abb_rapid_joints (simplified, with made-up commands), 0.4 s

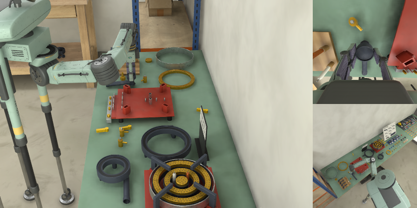R joints 25 105 -79 119 108 -92 80, 555 245 64, 0 0 -100, 27 -96 0, 46. Torso joints 619. Base. Camera 1028 -1371 1005, -17 81 -56, 98 20 -1
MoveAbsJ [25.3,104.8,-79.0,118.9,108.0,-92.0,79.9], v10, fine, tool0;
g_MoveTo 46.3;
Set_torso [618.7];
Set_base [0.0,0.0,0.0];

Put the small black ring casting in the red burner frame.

MoveAbsJ [34.3,106.9,-71.1,113.8,113.3,-99.5,69.0], v300, fine, tool0;
g_MoveTo 36.8;
